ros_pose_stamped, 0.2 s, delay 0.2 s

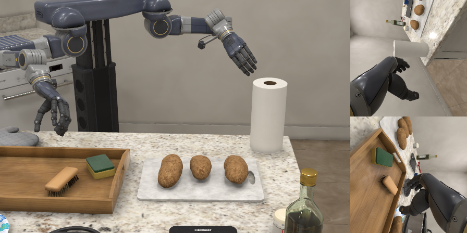R 472 -517 166, 33 -55 -77, 86 51 0, 64, tips 15 7 124, 21 86 126, 4 86 126, -12 87 122, -26 84 110. L 545 265 203, 50 44 -75, -70 71 -5, 79, tips 15 0 125, 21 -94 125, 4 -94 125, -12 -94 122, -28 -94 107. Camera 1719 -1094 761, -70 60 -39, 65 76 -1
right_pose: {position: {x: 0.4721, y: -0.5171, z: 0.1664}, orientation: {x: 0.467, y: 0.816, z: -0.168, w: 0.298}}
right_gripper: {position: 0.0636}
right_thumb: {thumb_x: 0.0152, thumb_y: 0.0073, thumb_z: 0.1244}
right_index: {index_x: 0.0211, index_y: 0.0861, index_z: 0.1259}
right_middle: {middle_x: 0.0042, middle_y: 0.0857, middle_z: 0.1257}
right_ring: {ring_x: -0.0125, ring_y: 0.0866, ring_z: 0.1219}
right_little: {little_x: -0.0262, little_y: 0.0842, little_z: 0.1105}
left_pose: {position: {x: 0.5446, y: 0.2649, z: 0.2028}, orientation: {x: -0.365, y: 0.861, z: 0.111, w: 0.337}}
left_gripper: {position: 0.0791}
left_thumb: {thumb_x: 0.0151, thumb_y: 0.0000, thumb_z: 0.1245}
left_index: {index_x: 0.0214, index_y: -0.0939, index_z: 0.1254}
left_middle: {middle_x: 0.0036, middle_y: -0.0943, middle_z: 0.1250}
left_ring: {ring_x: -0.0125, ring_y: -0.0941, ring_z: 0.1217}
left_little: {little_x: -0.0276, little_y: -0.0942, little_z: 0.1073}

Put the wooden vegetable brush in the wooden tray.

right_pose: {position: {x: 0.4210, y: -0.5092, z: 0.1929}, orientation: {x: 0.468, y: 0.816, z: -0.167, w: 0.294}}
right_gripper: {position: 0.0641}
right_thumb: {thumb_x: 0.0153, thumb_y: 0.0074, thumb_z: 0.1244}
right_index: {index_x: 0.0211, index_y: 0.0863, index_z: 0.1259}
right_middle: {middle_x: 0.0042, middle_y: 0.0859, middle_z: 0.1257}
right_ring: {ring_x: -0.0124, ring_y: 0.0867, ring_z: 0.1219}
right_little: {little_x: -0.0269, little_y: 0.0876, little_z: 0.1095}
left_pose: {position: {x: 0.5445, y: 0.2650, z: 0.2021}, orientation: {x: -0.365, y: 0.861, z: 0.110, w: 0.336}}
left_gripper: {position: 0.0794}
left_thumb: {thumb_x: 0.0150, thumb_y: 0.0007, thumb_z: 0.1247}
left_middle: {middle_x: 0.0037, middle_y: -0.0942, middle_z: 0.1249}
left_ring: {ring_x: -0.0124, ring_y: -0.0939, ring_z: 0.1217}
left_little: {little_x: -0.0279, little_y: -0.0958, little_z: 0.1071}
